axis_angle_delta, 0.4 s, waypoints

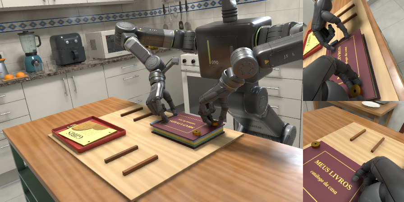R 430 -2 56, -13 45 -88, 96 28 1, 31, tips 17 15 124, 16 79 125, 6 44 72, -10 40 64, -21 39 58. L 391 170 59, 0 1 -100, -22 98 1, 17, tips 16 -30 124, 24 -61 125, 6 -62 125, -10 -43 56, -22 -42 51. Base. Camera 1058 671 395, -61 -74 -29, -75 65 -12

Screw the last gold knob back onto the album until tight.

right position: 0.0 -0.1 -0.4; rotation: -0.51 0.67 -0.54 0.5; gripper: 3.1; thumb: -0.2 0.1 0.0; index: 0.0 0.0 0.0; middle: 0.0 0.0 -0.1; ring: 0.0 -0.1 -0.1; little: -0.1 0.0 -0.1
left position: 0.1 0.0 0.0; rotation: -0.01 0.01 -1.00 46.8; gripper: 0.2; thumb: 0.1 -1.3 -0.4; index: -0.1 0.6 -0.2; middle: 0.0 0.5 -0.2; ring: 0.0 0.1 0.0; little: 0.1 0.0 0.0
base: 0.0 0.0 0.0
